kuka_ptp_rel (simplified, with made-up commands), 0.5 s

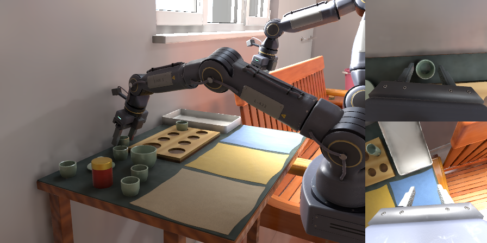R joints -4 3 -6 104 -26 59 21, 437 -309 183, 25 -6 -97, -25 -97 -1, 58. L joints -8 69 1 38 -25 51 9, 767 116 30, 44 -5 -90, -13 -99 0, 63. Torso joints 381. Base. Camera 31 1024 411, 47 -84 -27, -87 -49 0

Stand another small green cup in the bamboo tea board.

L: PTP_REL {A1 0.03, A2 0.19, A3 0.04, A4 -0.45, A5 0.03, A6 0.28, A7 -0.14}
L: GRIP(53.1)
